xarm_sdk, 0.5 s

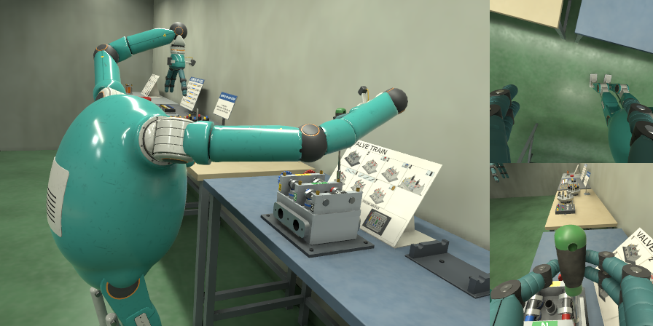R 604 -243 1224, 17 90 -41, 98 -18 1, 25, tips 0 -21 145, 12 21 146, -12 22 146. L 337 429 1255, 0 0 -100, 0 -100 0, 126, tips 0 75 145, 12 -74 147, -12 -74 147. Base. Camera -417 -1158 1400, 56 79 -24, 82 -56 7
right.set_servo_cartesian([603.6, -242.6, 1223.6, 179.3, -66.0, 80.2])
right.set_gripper_position(171)
right.move_thumb(0.0, -20.8, 145.1)
right.move_index(11.5, 21.5, 146.3)
right.move_middle(-11.5, 21.7, 146.2)
left.set_servo_cartesian([337.4, 429.3, 1255.1, 179.9, -0.1, 0.1])
left.set_gripper_position(850)
left.move_thumb(0.0, 75.1, 145.5)
left.move_index(11.5, -74.0, 146.5)
left.move_middle(-11.5, -74.0, 146.5)
base.move(0.0, 0.0, 0.0)

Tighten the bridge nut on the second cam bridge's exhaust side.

right.set_servo_cartesian([604.0, -240.7, 1221.3, 179.2, -65.9, 80.3])
right.set_gripper_position(73)
right.move_thumb(0.0, 7.3, 132.1)
right.move_index(11.5, -1.9, 136.9)
right.move_middle(-11.5, -2.0, 137.1)
left.set_servo_cartesian([337.4, 429.6, 1254.9, 179.9, -0.2, 0.0])
base.move(0.1, 0.0, 0.0)
